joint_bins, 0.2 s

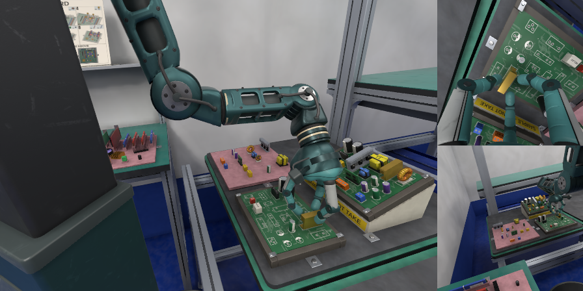R joints 54 7 81 -45 -87 -92, 200 -324 4, -9 -3 -100, 77 63 -8, 33, tips 0 -25 152, 21 12 152, -21 12 152. Torso joints 828. Base. Camera -208 -304 334, 83 40 -40, 41 -91 -6

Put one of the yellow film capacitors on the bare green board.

124 125 146 129 116 121 56 128 129 128 128 127 128 129 128 128 128 128 128 128
